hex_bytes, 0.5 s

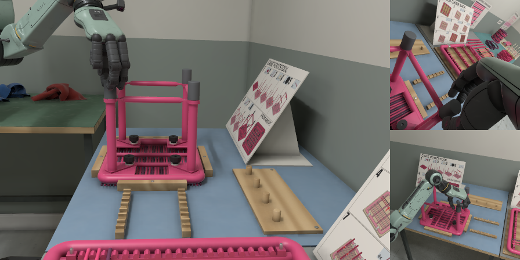R -188 126 858, 1 100 -3, 55 -3 -83, 37, tips 19 28 148, 31 84 150, 8 84 150, -13 49 78. Base. Camera 372, 1 27 96, 100 -3 0

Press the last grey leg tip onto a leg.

7F380E73E800800800AD68037EA7FF7FF80F8008018197FF8007F6811800800800
